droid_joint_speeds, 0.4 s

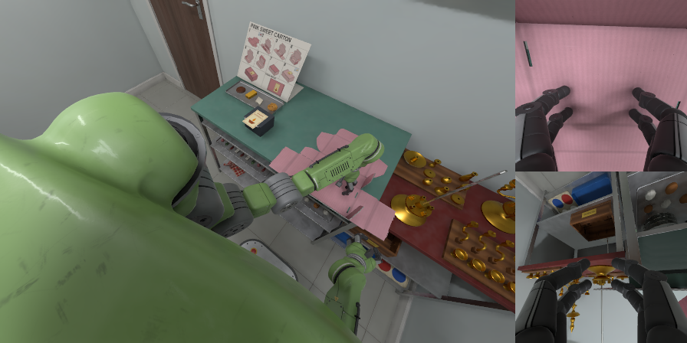R joints -13 -48 25 112 129 56 122, 410 -236 782, 73 -28 -62, 35 94 -1, 30, tips 18 -23 147, 18 23 146, -18 23 146, -18 -23 147. L joints -24 18 37 48 133 129 69, 555 -12 820, 0 0 -100, -2 100 0, 90, tips 18 53 147, 18 -53 147, -18 -52 147, -18 53 147. Torso joints 678. Base. Camera 84 40 1508, 38 32 -87, 64 -77 0

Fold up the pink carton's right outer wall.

[0.11, 0.18, -0.04, -0.20, 0.13, -0.15, -0.06, 0.76, 0.000, 0.000, 0.000, 0.000, 0.000, 0.000, 0.000, 0.000, 0.000, 0.000, 0.000, 0.000, 0.00, 0.06, -0.15, -0.03, 0.11, -0.17, 0.10, 0.28, 0.000, 0.000, 0.000, 0.000, 0.000, 0.000, 0.000, 0.000, 0.000, 0.000, 0.000, 0.000, -0.001, 0.000, 0.000, 0.000]
